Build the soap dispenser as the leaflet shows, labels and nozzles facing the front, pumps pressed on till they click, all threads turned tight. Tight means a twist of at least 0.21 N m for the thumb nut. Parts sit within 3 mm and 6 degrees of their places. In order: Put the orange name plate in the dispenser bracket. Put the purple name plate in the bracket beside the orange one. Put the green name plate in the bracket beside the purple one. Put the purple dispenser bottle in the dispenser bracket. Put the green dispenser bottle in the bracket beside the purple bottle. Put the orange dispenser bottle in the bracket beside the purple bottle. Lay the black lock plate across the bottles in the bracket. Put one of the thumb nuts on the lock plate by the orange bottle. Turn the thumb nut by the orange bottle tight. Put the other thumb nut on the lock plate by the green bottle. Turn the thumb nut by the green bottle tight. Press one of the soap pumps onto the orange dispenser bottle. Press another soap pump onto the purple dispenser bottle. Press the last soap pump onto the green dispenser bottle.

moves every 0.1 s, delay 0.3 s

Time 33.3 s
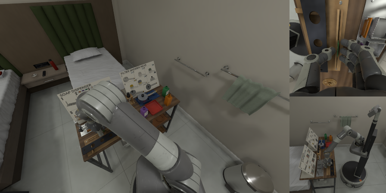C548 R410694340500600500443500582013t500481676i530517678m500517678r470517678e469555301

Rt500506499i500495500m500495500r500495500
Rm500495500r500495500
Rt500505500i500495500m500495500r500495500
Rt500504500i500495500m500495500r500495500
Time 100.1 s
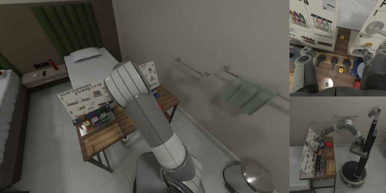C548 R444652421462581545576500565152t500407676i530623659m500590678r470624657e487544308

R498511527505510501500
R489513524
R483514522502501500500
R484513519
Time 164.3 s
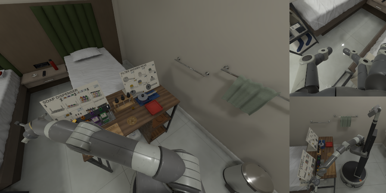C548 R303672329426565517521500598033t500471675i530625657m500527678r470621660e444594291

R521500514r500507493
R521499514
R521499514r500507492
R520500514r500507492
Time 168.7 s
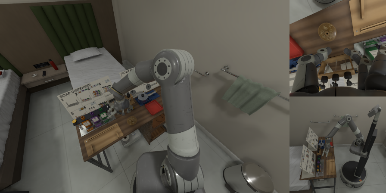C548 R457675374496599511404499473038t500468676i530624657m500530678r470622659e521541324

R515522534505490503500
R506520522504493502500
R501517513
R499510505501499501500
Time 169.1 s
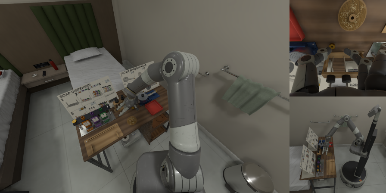C548 R469685394487597521414500449038t500468676i530624657m500530678r470622659e529547334

hold
hold
hold
R498509502
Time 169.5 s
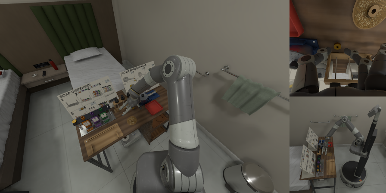C548 R470692401484596523418500443038t500468676i530624657m500530678r470622659e531553340

R498516504
R498518504
R498514503
R499508502
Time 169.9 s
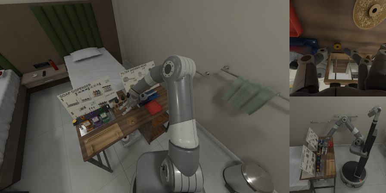C547 R470693401484596523418500443038t500468676i530624657m500530678r470622659e530554341

hold
Rt500500501
hold
hold
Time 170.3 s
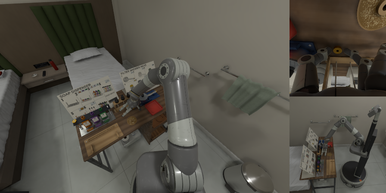C547 R469699403484596523418500443038t500468675i530624657m500530678r470622659e527558344

Rt500499501
R500502499
Rt500503501m500496500r500503497
Rt500505500m500495500
R500502500m500495500
Rt500506500m500495500r500503497
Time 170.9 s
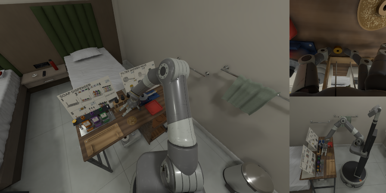C548 R469699403484596523418500443037t500469676i530624657m500530678r470622659e527557343

R499502499t500506500m500495500
Rm500495500
Rt500506500m500495500
Rt500503499m500496499
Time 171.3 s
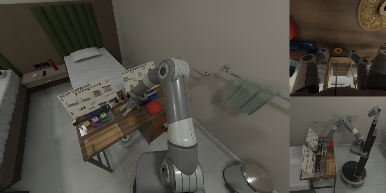C548 R469699403484596523418500443030t500472676i530624657m500525678r470621660e527557343

Rt500508497i500497502m500489496r500501499
Rt500513495i500493506m500481492r500497502
Rt500515495i500493506m500480492r500494505
Ri500492506m500480492r500493505
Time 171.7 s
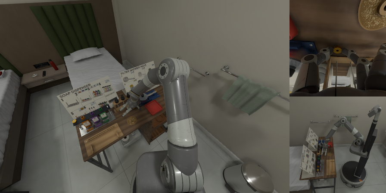C548 R469699403484596524418500443023t500475676i530624658m500521678r470620661e527557343

Rt500514495i500492506r500495504
Ri500492506r500496503
Ri500492505r500495504
R499500499i500492505r500497502
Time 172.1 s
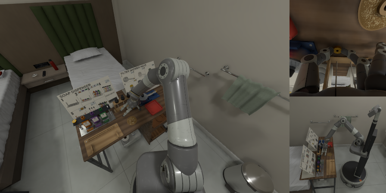C548 R469699403484596523418500443021t500476676i530615665m500520678r470612667e527557343

R499493497500501500500
R498484494500503500500t500512496i500493504m500483494r500499500
R494480485500507500500t500508498m500489497r500498501
R490484476500511500500t500506498m500492497r500497502
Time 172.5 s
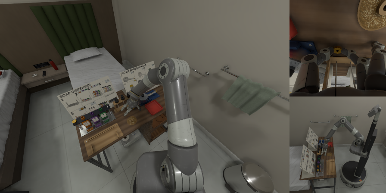C548 R469699403484596523418500443021t500476676i530606671m500520678r470608671e527557343

R486490471500513500500t500507498i500497501m500490497r500495503
R487497471499513500500t500509497m500487495r500497502
R492507479499510500500t500510497i500498501m500485495r500499500
R495515489500506500500t500511496i500496501m500483493
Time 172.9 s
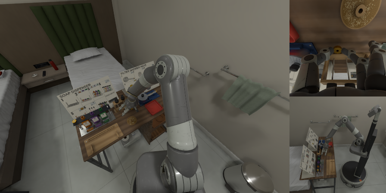C548 R466692395487596525411500454022t500476676i530600674m500521678r470606672e523550336

R498519495t500512496m500481493r500499500
R499517498t500514495i500497501m500479492r500497501
R500510500m500480492r500496502
Rt500512496m500483494r500495502
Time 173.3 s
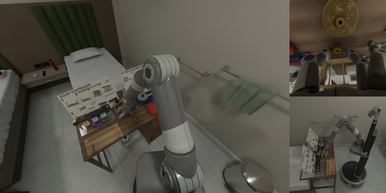C548 R463696387490596526406499466021t500476676i530596676m500521678r470603673e512548330

Rt500513496m500481493r500495502
Rt500513495m500480492
R500500500500500500500r500497501
hold
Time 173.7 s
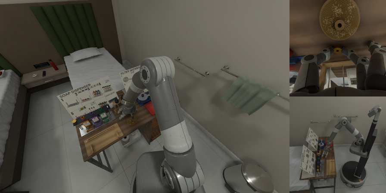C548 R462699387489596526406499466021t500476676i530596676m500521678r470598675e509550332

hold
hold
Rt500511496m500482493
Rt500505499m500492498
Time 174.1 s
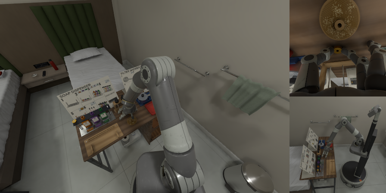C548 R462699387489596526406499466021t500476675i530595676m500521678r470594676e509550332

Rt500499500i500501500m500501500
Rt500498500i500501500m500502500
Rt500497500i500500499m500503500
Rt500496500i500499500m500503500
Rt500493500i500512493m500506500r500513494
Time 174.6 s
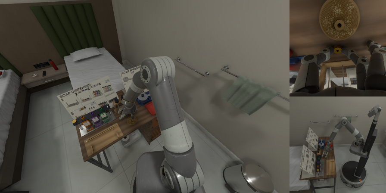C548 R462699387489596526406499466023t500476676i530595676m500522678r470594676e509550332

Rt500492500i500516491r500517491
Rt500492500i500524485r500517490
Ri500515490r500516489
Rt500496500i500510493r500514490
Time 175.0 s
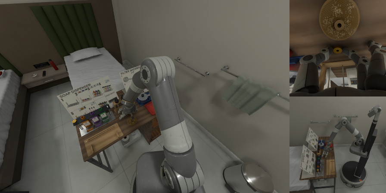C548 R462699387489596526406499466031t500472676i530598674m500526678r470597675e509550332

Rt500498500i500506495r500511492
Ri500505496
Rt500501500r500502498
Rt500503500
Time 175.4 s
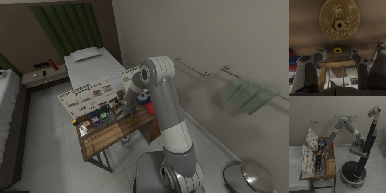C548 R462699387490596526406499466041t500465676i530619661m500529678r470619662e509550332

Rr500502498
R500494500500500499500t500503500r500503497
R500488500499500499500
R500486501495500498500t500502500
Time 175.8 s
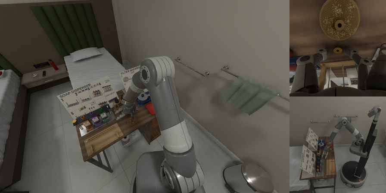C548 R462699387490596526406499466041t500465676i530624657m500530678r470622659e509550332

R501488502490500496500r500504496
R500490503488500496500
R499491502487500496500
R499492501489500496500
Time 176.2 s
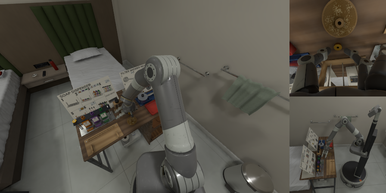C547 R463694387492597522406500466038t500468676i530624657m500530678r470622660e513549332

R499494502491500497500
R499500501494500499500
R500506501497501499500
R500507500
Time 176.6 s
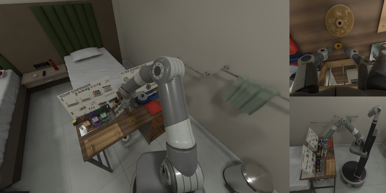C548 R462690387498600505406500466038t500468676i530624657m500530678r470622659e520553338

R499503499500500500500
R500500500
hold
hold
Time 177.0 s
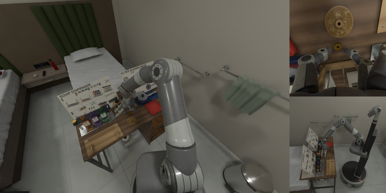C548 R462692388500600500406500466038t500468676i530624657m500530678r470622659e520557341

hold
R500508499
R500516499
R500518500
R500515500
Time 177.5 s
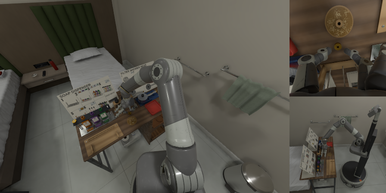C548 R462692388500600501406500466038t500468676i530624657m500530678r470622659e520556341

R500508500
hold
hold
hold
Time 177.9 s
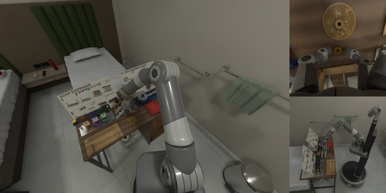C548 R462699387500600501406500466037t500468676i530624657m500529678r470622659e518560344

R500500500t500503500m500496500r500503498
Rt500504500m500495500
Rt500504500m500495500
R501499500t500504500m500495500
Rt500504500m500495500
R500500500t500504500m500495500
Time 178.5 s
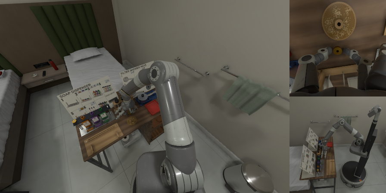C548 R462699387499600501406500466032t500471676i530624657m500526678r470624658e518560344

Rt500504500m500495500
Rt500502500m500496499
Rt500506498i500495504m500488496r500495505
Rt500511496i500493506m500481492r500493506
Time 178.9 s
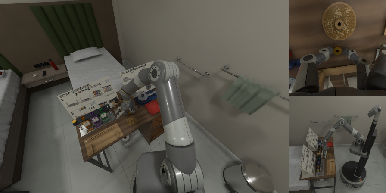C548 R462699387500600501406500466024t500474676i530624657m500522678r470624657e518560344

Rt500513495i500492506m500480491r500493506
Rt500514495i500492506m500479492r500492506
Ri500492506m500480492r500492506
Ri500492505r500492506
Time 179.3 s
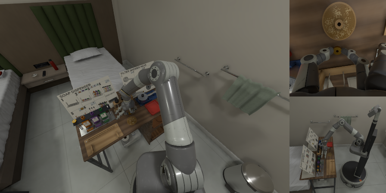C548 R462699387500600501406500466022t500475675i530619661m500520678r470620661e518560344

Ri500492505r500492505
R500498500i500492505r500492505
R500488500i500492505r500493504
R500476499500501500500i500492505r500492504
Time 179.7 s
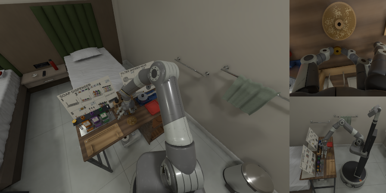C548 R462699387500600501406500466021t500475675i530610668m500520678r470611668e518560344

R500465498500502500500i500492504
R500457498500503500500r500494503
R500452496499504500500i500496502r500494502
R499449494499504500500
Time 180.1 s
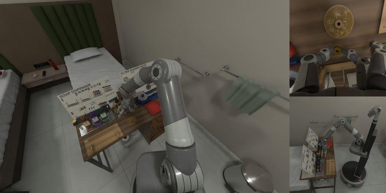C548 R462690387499600501405500468021t500475675i530599674m500520678r470600674e520555340

R497449493500505500500
R495450491500506500500
R492451488499506499500
R488453486499505499500
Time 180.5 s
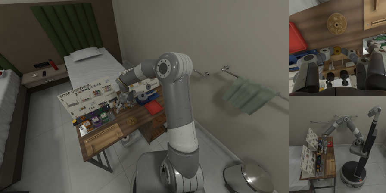C548 R462671385499600501404499473021t500476675i530596676m500520678r470594676e523546332

R482458486499505500500
R475465486499505500500
R467478490499505500500
R461491495500505500500
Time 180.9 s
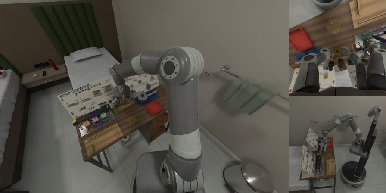C548 R458649380499600501402500481021t500476675i530595676m500520678r470594676e524537320

R456504502500505500500
R454514507500505500500
R456522512500505500500
R458526515500504500500
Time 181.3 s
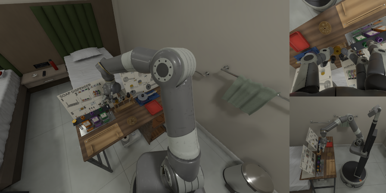C547 R440642377499600501401499490021t500476675i530595676m500520678r470594676e515539321

R466528515500503501500
R473528513501503501500
R485524509501502501500e488520513
R493519505501501501500
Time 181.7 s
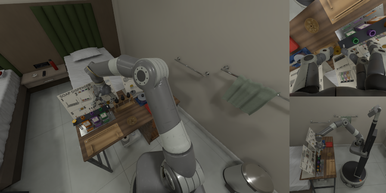C548 R423651381500600500400500496021t500476675i530595676m500520678r470594676e503549328

R499510502
R500503500
hold
hold
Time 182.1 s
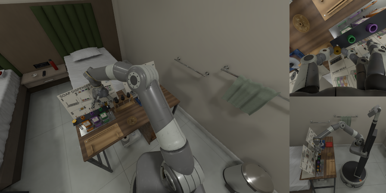C548 R417661384500600500400500499021t500476675i530595676m500520678r470594676e496559334

hold
R501499500
hold
R501499501
hold
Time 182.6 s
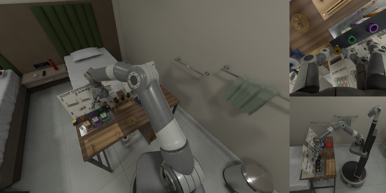C548 R417661384500600501400500499021t500476675i530595676m500520678r470594676e496559334

R501499500
hold
hold
R500500500
R500502499
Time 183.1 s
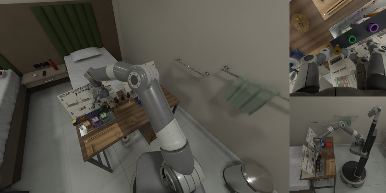C548 R418661385499600501400499499021t500476675i530595676m500520678r470594676e497559334

R500503499
R500503500
R500503500
R500504500
R500505499
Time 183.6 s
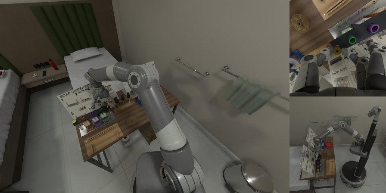C548 R418662384499600501400499499021t500476675i530595676m500520678r470594676e497559334

R501505500
R501505500
R500505500
R500505500
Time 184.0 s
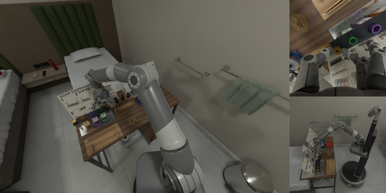C548 R418664384499600501400500499021t500476675i530595676m500520678r470594676e496560335

R500503500
R500502500
hold
hold
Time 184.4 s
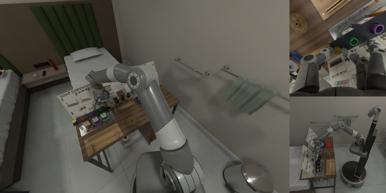C548 R418666384499600501400500499021t500476675i530595676m500520678r470594676e496561335

R501500500500518500500t500507498m500490497
R501500500500537500500t500500501m500499500
R501500500500543500500t500501500m500499500
R501501500499543500500t500501500
R501501501499543501500
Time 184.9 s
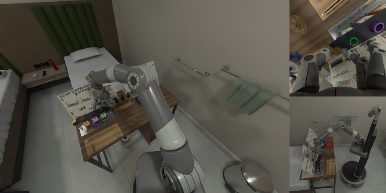C548 R417667384499600501400499510021t500476675i530595676m500520678r470594676e495560335

R501500501500544501500i500502499m500498499r500502499
R501499500500543500500i500504498r500504498
R501500500500543500500
R501500500500543500500m500497499
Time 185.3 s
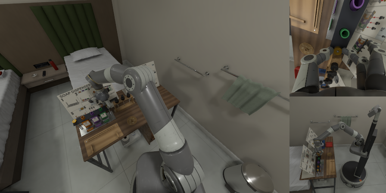C548 R418667385499600500428499569024t500475676i530595676m500522679r470594676e492559332

R501499500500540500500t500496499m500502499r500501500e496498495
R500499500500525500500t500493499i500512493m500504499r500511495
R500498500500505500500t500492500i500516490m500505499r500514492
R500498500500480500500t500495500i500516490r500519488
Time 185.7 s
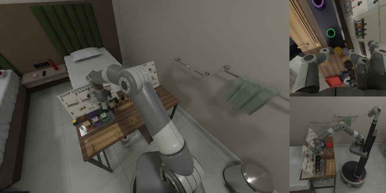C548 R418667385500600500486499599025t500475676i530599675m500523678r470598674e489558328

R500498500500459500500t500500501i500515489m500502500r500516488
R500499500500450500500i500511492r500512491
R500500500500448500500i500507494r500507494
R499500499500448500500t500501500i500503497m500500501r500504497
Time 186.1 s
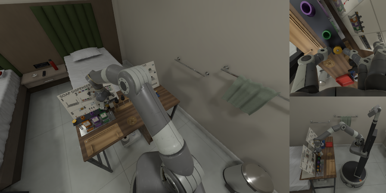C548 R418666385500600501495499600036t500468675i530613666m500528677r470611667e489558328

R500500499500449500500t500504500i500501498m500497501
R500500500501449500500t500505500m500496501
R500501500501453500500t500505500m500495500
R500503500500470499500t500502499m500496499
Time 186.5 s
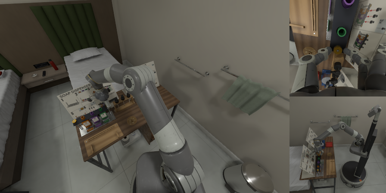C548 R418666385499600500420499559036t500470676i530621660m500529678r470624657e494559333

R500504500500493499500t500508497i500503497m500487495r500496504
R500503500500521500500t500514495i500499501m500479492r500493506
R500501500500542501500t500517494i500495504m500476490r500493506
R500500500500550501500t500518493i500494505m500473489r500492506
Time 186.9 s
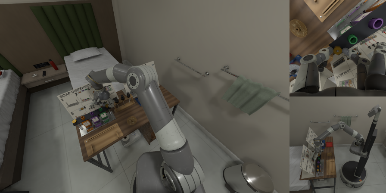C548 R418667385499600501400499508027t500474676i530619662m500524678r470625657e495560335

R501500500499552500500i500493505r500492506e494498494
R501500501499552500500t500517494i500494504m500474490r500492506
R501500501500551500500m500475490r500492505
R501500500500551500500t500516494r500492505
